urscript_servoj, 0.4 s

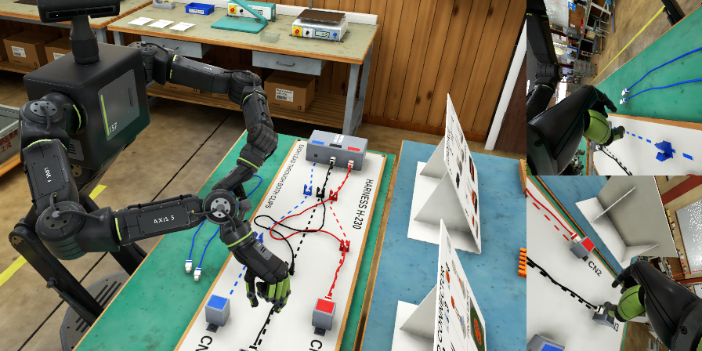R joints 70 47 -65 81 40 -71 26, 637 -354 129, 5 -32 -95, 100 3 4, 19, tips 16 23 124, 15 71 125, 6 43 74, -10 41 66, -21 39 60. L joints 78 15 -86 80 117 -58 -103, 458 -107 105, 29 -43 -85, 82 57 -1, 19, tips 15 -23 124, 15 -70 125, 7 -44 74, -10 -41 66, -21 -39 60. Torso joints 414. Base. Camera 831 -978 884, -26 79 -56, 95 33 2
servoj([1.2199, 0.8174, -1.1324, 1.4185, 0.7059, -1.2330, 0.4607]) # right
rq_move(205) # right
set_thumb([0.016, 0.023, 0.124]) # right
set_index([0.015, 0.071, 0.125]) # right
set_middle([0.006, 0.043, 0.074]) # right
set_ring([-0.010, 0.041, 0.066]) # right
set_little([-0.021, 0.039, 0.060]) # right
servoj([1.3637, 0.2649, -1.5007, 1.3888, 2.0503, -1.0181, -1.8027]) # left
rq_move(206) # left
set_thumb([0.015, -0.023, 0.124]) # left
set_index([0.015, -0.070, 0.125]) # left
set_middle([0.007, -0.044, 0.074]) # left
set_ring([-0.010, -0.041, 0.066]) # left
set_little([-0.021, -0.039, 0.060]) # left
set_torso([0.414])
set_base([0.000, 0.000, 0.0000])

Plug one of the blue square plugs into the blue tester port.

servoj([1.2203, 0.8164, -1.1328, 1.4204, 0.7048, -1.2349, 0.4626]) # right
rq_move(203) # right
set_thumb([0.016, 0.022, 0.124]) # right
servoj([1.3125, -0.0255, -1.4776, 1.0746, 2.1013, -1.2573, -2.1233]) # left
set_thumb([0.016, -0.023, 0.124]) # left
set_index([0.015, -0.071, 0.125]) # left
set_ring([-0.010, -0.041, 0.065]) # left
set_little([-0.021, -0.039, 0.059]) # left
set_base([0.000, 0.000, 0.0002])
